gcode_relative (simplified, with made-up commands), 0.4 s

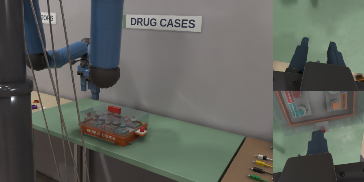R 317 70 140, 0 0 -100, -100 -9 0, 0. L 453 270 123, 1 0 -100, -100 -9 -1, 38. Base. Camera -490 -747 449, 78 58 -23, 60 -80 5

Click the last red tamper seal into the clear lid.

T1 G91 G1 X15.8 Y-103.0 Z3.4 A0.0 B0.0 C0.0 S38.0
